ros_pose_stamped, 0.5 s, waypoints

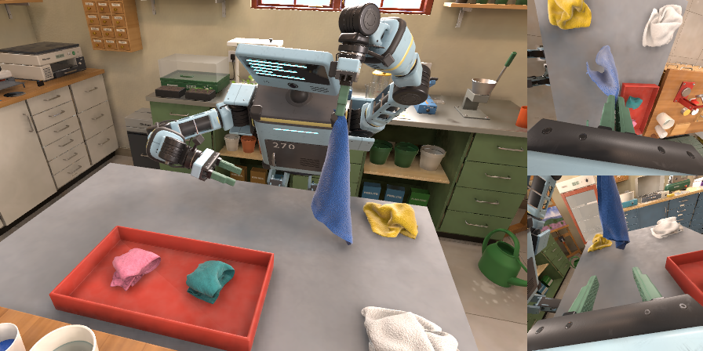R 522 -141 969, -1 95 -31, 100 1 1, 60. L 542 147 1213, 23 -6 -97, 97 -11 24, 4. Base. Camera 1348 124 1476, -85 -18 -50, -22 98 2
right_pose: {position: {x: 0.5216, y: -0.1415, z: 0.9695}, orientation: {x: -0.568, y: -0.575, z: -0.416, w: 0.416}}
right_gripper: {position: 0.0604}
left_pose: {position: {x: 0.5417, y: 0.1472, z: 1.2129}, orientation: {x: 0.741, y: 0.661, z: 0.065, w: 0.101}}
left_gripper: {position: 0.0041}
base: {forward: 0.0000, left: 0.0000, turn_left: 0.000}

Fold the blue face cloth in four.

left_pose: {position: {x: 0.5438, y: 0.1503, z: 1.1997}, orientation: {x: 0.631, y: 0.769, z: 0.045, w: 0.093}}
left_gripper: {position: 0.0013}
base: {forward: 0.0001, left: -0.0002, turn_left: 0.000}
